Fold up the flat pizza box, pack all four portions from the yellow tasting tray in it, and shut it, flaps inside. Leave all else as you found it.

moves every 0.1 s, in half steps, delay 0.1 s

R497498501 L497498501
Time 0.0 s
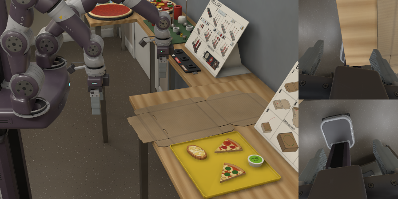C529 R457699597501600500501500400094e406594595 L516709688500600500500500400094e455619689

R497494501 L497492501
R498480499e500482500 L498480499e500482500
R498462499e502464501 L498462499e500466500
R497448501e500454500 L498448499e500454500
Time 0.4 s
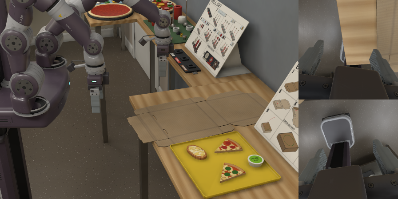C529 R457696597501600500501500400094e405593595 L516706688500600500500500400094e455618689

R497448501e497456501 L497448501e500454500
R497450501e497456501 L497450501e500454500
R497456501e504456501 L497456501e502458501
R498470499e512458501 L497468501e504464501
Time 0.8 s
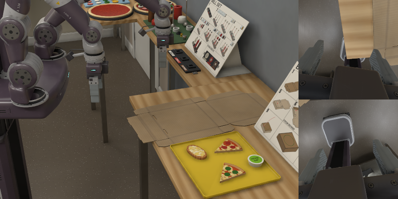C529 R457684597501600500501500400094e405581595 L516695688500600500500500400094e455606689

R498486499e512476501 Le504480501
hold
R497498501
hold
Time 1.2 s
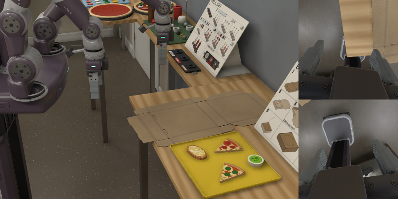C529 R457683597500600500501500400094e406578595 L516693688500600500500500400094e455603689

hold
B500499501
B501493504
B502482511
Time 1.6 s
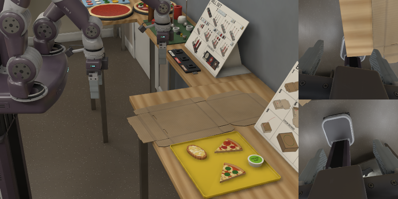C529 R457683597501600500501500400094e406578595 L516693688500600500500500400094e455603689

B503468519
B505457526
B506447532
B507440537
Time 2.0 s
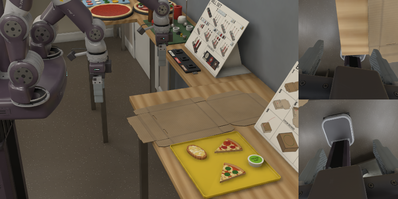C529 R462683585501600500508500400094e412578579 L515693681500600500507500400094e454603677

L500498500 B508435540
B509434540
B509435540
B508438538
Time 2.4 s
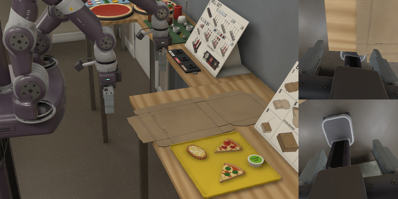C529 R472683568500600500520500402094e423578556 L514693669500600500519500402094e453603658

B507444534
B506452529
B504464523
B502475515
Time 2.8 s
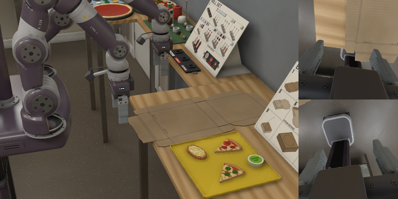C529 R481683555500600501527500404094e431578543 L514693660500600500527500404094e454603646

B501488507
hold
hold
hold
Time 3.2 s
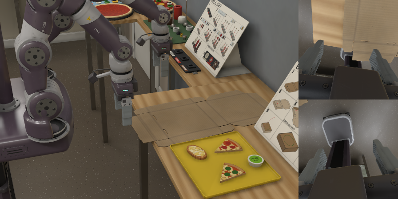C529 R483683554500600500529500404094e434578537 L514693659500600500529500404094e455603642

hold
hold
hold
hold
